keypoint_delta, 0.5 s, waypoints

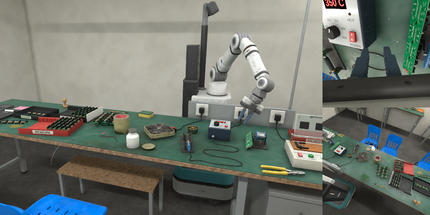R 448 443 1195, -43 90 5, 88 43 -23, 24. Base. Camera 569, 0 30 95, 100 0 0

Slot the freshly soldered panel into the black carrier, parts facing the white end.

R611555500464461532452479531 B500500500
